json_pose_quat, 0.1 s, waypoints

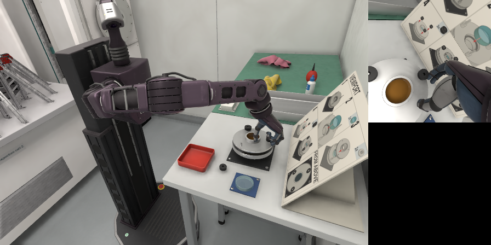R 577 24 954, -22 -9 -97, 90 36 -24, 44, tips 12 11 104, 19 69 105, 5 67 105, -9 33 56, -18 33 50. Base. Camera 647 -600 1432, -43 72 -54, 88 46 -10
{"arm": {"position": [0.577, 0.024, 0.954], "rotation": [0.064, -0.559, -0.821, 0.101], "gripper": 0.044, "thumb": [0.012, 0.011, 0.104], "index": [0.019, 0.069, 0.105], "middle": [0.005, 0.067, 0.105], "ring": [-0.009, 0.033, 0.056], "little": [-0.018, 0.033, 0.050]}, "base": [0.000, 0.000, 0.000]}

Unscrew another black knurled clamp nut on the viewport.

{"arm": {"position": [0.565, 0.061, 0.952], "rotation": [0.063, -0.562, -0.819, 0.102], "gripper": 0.043, "thumb": [0.012, 0.011, 0.105], "index": [0.020, 0.067, 0.105], "middle": [0.005, 0.066, 0.105], "little": [-0.018, 0.033, 0.049]}}
